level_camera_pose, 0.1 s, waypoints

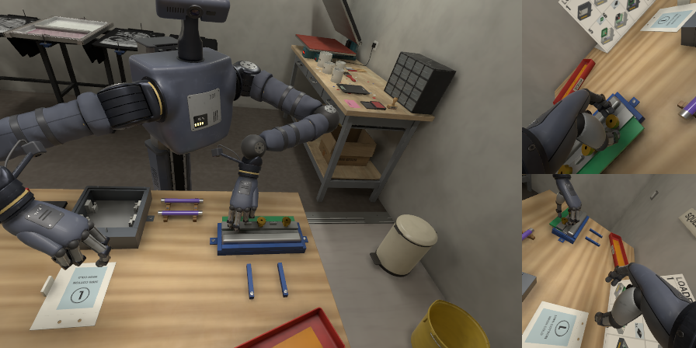R -281 470 296, 0 100 0, 100 0 -8, 62, tips 15 8 125, 24 86 125, 6 86 125, -10 40 66, -22 39 60. L 4 601 535, 0 100 1, 12 -1 99, 34, tips 15 -23 124, 24 -71 125, 6 -72 125, -10 -40 66, -22 -39 60. Base. Camera 670, 8 61 78, 99 -13 0
R430617324500600500600500492062t500500500i500500500m500500500r500500500l500500500 L501650384500600501512499599034t500500500i500500500m500500500r500500500l500500500 B500500500

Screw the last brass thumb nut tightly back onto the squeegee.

R430617324500600500600500491064 L501650383499600501465499593033m500501500r500499499
